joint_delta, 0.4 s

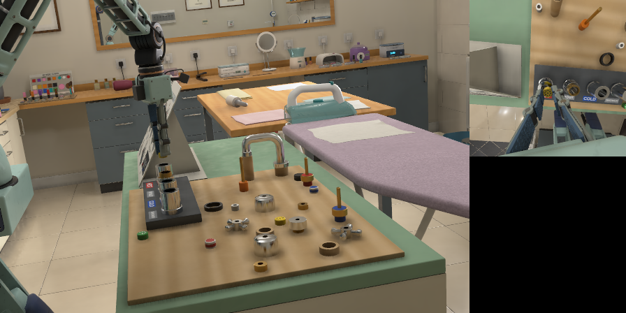R joints 8 33 53 108 -33 55 41, 414 250 131, 0 -1 -100, 33 -94 1, 21. Torso joints 376. Base. Camera 365 -1171 436, 16 96 -24, 98 -19 -10

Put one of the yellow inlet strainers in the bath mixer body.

R486509492503494485517492 B500500500
